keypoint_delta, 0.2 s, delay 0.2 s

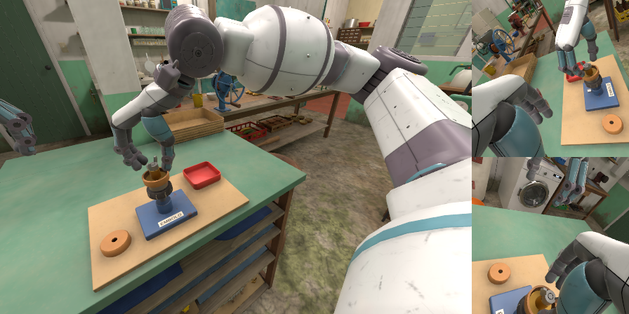R -184 215 328, 0 100 0, -99 0 14, 44, tips 21 26 153, 30 90 154, 6 90 154. L -402 148 237, 0 100 0, -47 0 -88, 82, tips 21 -7 154, 30 -109 155, 6 -109 154. Base. Camera 393, 0 52 85, 100 0 0

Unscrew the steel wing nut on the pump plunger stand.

R470495528505499499496499500t500500500i500500500m500500500 L500500500498499496502499504t500500500i500500500m500500500
